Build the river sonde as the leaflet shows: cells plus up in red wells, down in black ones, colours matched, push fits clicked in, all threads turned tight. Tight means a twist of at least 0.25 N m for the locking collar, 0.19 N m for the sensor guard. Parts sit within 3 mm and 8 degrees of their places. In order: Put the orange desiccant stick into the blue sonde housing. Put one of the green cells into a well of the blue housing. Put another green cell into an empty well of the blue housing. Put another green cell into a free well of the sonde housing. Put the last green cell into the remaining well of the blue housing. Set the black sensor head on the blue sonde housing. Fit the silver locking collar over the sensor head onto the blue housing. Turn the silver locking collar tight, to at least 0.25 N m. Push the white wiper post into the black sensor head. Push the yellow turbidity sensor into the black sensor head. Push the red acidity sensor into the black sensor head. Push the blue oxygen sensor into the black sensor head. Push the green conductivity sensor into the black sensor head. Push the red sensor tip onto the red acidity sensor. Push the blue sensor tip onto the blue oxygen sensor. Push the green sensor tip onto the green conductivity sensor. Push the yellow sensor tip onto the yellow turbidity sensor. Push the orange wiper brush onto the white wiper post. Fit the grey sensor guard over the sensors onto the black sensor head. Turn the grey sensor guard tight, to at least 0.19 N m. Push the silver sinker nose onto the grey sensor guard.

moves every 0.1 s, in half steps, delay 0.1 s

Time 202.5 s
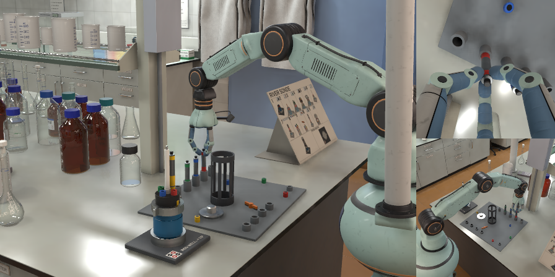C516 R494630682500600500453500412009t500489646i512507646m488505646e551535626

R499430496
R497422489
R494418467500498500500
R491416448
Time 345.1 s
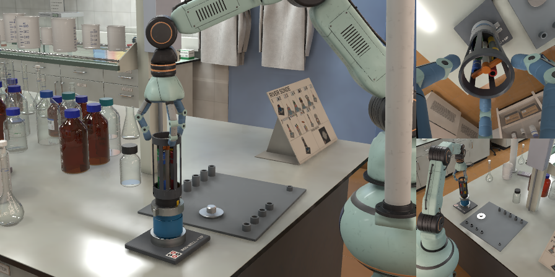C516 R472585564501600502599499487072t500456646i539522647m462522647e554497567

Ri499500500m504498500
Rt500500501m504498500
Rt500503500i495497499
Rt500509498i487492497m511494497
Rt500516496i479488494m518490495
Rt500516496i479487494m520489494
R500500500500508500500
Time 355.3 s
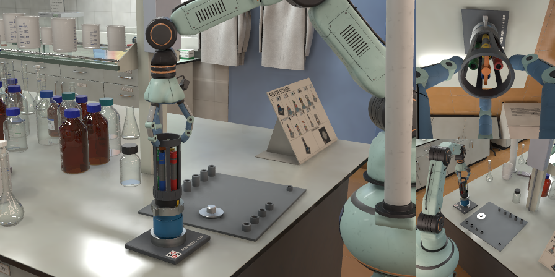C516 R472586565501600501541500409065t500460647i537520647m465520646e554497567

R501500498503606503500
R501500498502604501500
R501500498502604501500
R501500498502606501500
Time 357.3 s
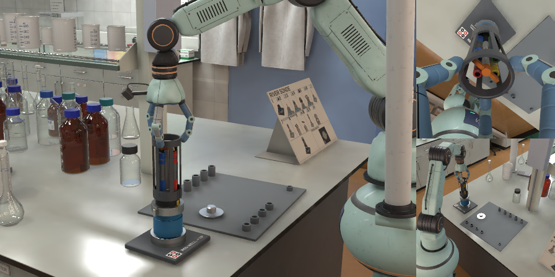C516 R473587564501600501537499593065t500461646i536521646m465520646e554497567

R498500499502606501500
R498500499502606501500
R500500500502580501500
R500500500500538500500
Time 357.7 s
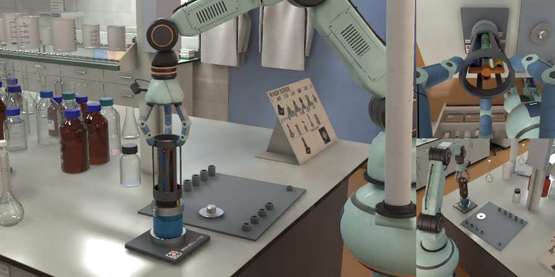C516 R472587564501600501592499539065t500461646i536521647m465521646e554497567

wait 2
R500500500500500500500t500512497i485490496m515492496
Rt500504499i495496499m505497499
Rt500499500i501500500m499501500
Rt500497500i502501500m497502500
Rt500495500i504502500m496502500
Rt500493500i505503500m494503500
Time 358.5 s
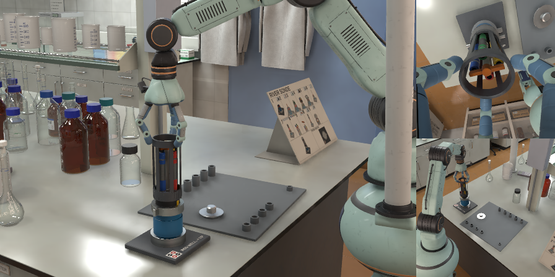C516 R472587564501600501597499523069t500459646i538522647m463522646e554497567

Ri503502500m496502500
Ri501501500m498501500
R500500500500492500500
R500500500500456500500
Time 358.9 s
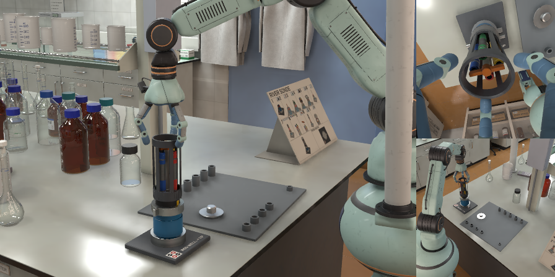C516 R472587564501600501597499523080t500452646i542524647m459524646e554497567

R500500500498416499500
R500500500498396499500
R500500500499396498500
R500500500499396498500
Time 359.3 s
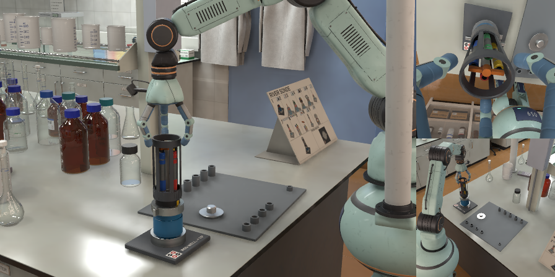C516 R472587564501600501573499569080t500452646i542524647m459524646e554497567

R500500500498392499500
R500500500498394499500
R500500500498394499500
R500500500499394498500
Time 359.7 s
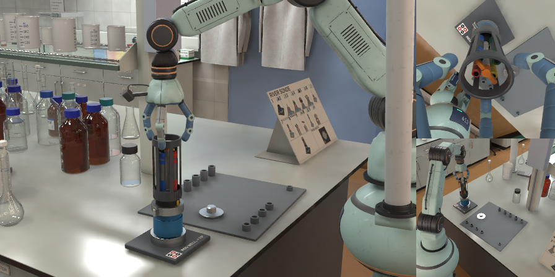C516 R473587564501600501502499600080t500452646i542524647m459524646e554497567

R500500500499394498500
R500500500497394497500
R500500500496396499500
R500500500498394499500
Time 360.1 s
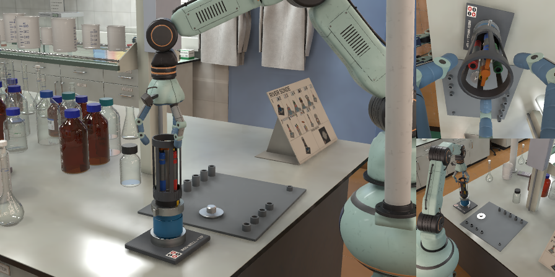C516 R473587564501600501430500572080t500452646i542524647m459524646e554497567

R500500500498392499500
R500500500499394498500
R499500502499394498500
R500500500498396499500
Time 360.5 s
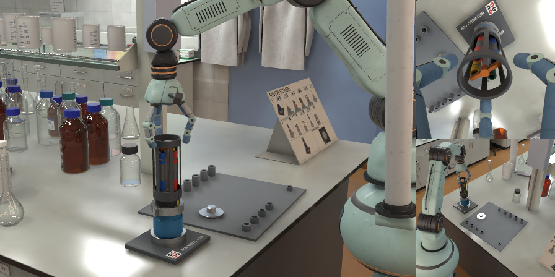C516 R473587564501600501400501499080t500452646i542524647m459524646e554497567

R500500500498396499500
R500500500499394498500
R500500500499392498500
R500500500498394499500
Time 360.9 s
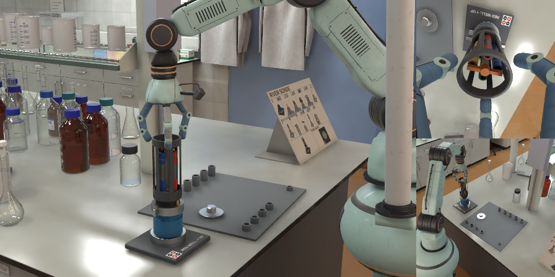C516 R472587565501600501430502428080t500452646i542524647m459524646e554497567

R500500500498400499500
R500500500500436500500
R500500500500476500500
hold
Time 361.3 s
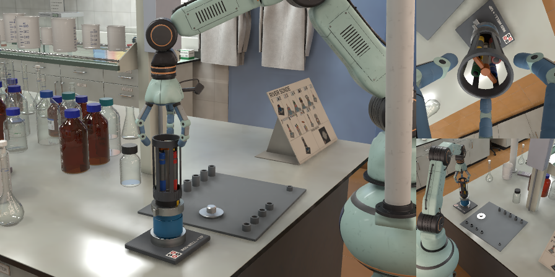C516 R472587565501600501489501401080t500452646i542524647m459524646e554497567

R500500500
Rt500505500i496497500m504497500
hold
Rt500505500i496497500m504497500
Rt500505500i495498500m504498500
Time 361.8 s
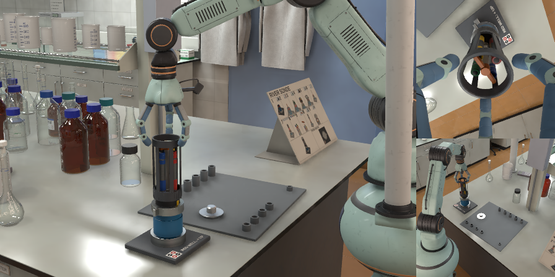C516 R472587565501600501491501400074t500456646i539522647m461522646e554497567

Ri495498500m504498500
Rt500499500i495498500m504498500
Ri500500499m504498500
Rt500506499i493496498m506496499
Rt500513498i485491496m514492496
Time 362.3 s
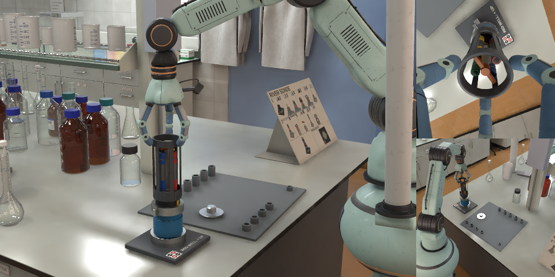C516 R472587564501600501491501400067t500457646i536521646m465520647e554497567

Rt500518496i478488493m520489493
R500500500500508500500
R500500500500546500500
R500500500502586501500
R501500498502604501500
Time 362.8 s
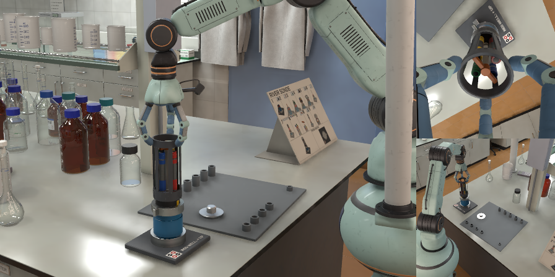C516 R472587565501600501476501403064t500459646i535520646m466519646e554497567

R501500498502608501500
R501500498501610502500
R501500498501610502500
R501500498502612501500
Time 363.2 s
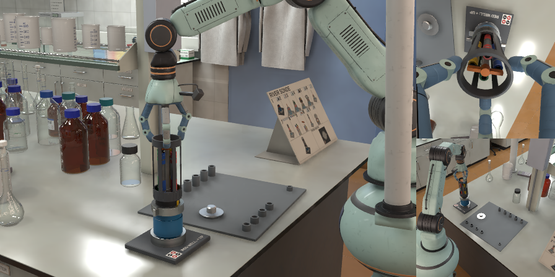C516 R472587565501600501414502448064t500459646i534520646m466519646e554497567

R501500498502610501500
R501500498504610501500i481489495m521490494
R501500498504610501500
R499500498501610502500
